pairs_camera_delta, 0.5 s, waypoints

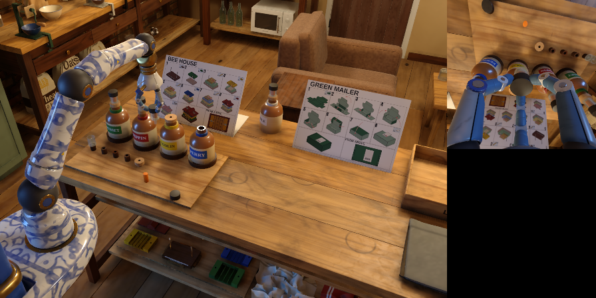R -263 -158 1588, 1 78 62, -70 -43 56, 33, tips 0 -24 146, 20 12 146, -23 12 147. Base. Camera 1118, 0 -80 -60

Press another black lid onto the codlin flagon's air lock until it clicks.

position x=+0 y=+0 z=+0 grip=-15 thumb thumb_x=-1 thumb_y=+15 thumb_z=-6 index index_x=-19 index_y=-11 index_z=-10 middle middle_x=+21 middle_y=-11 middle_z=-10 | base forward=+18 left=-1 turn_left=+0.0
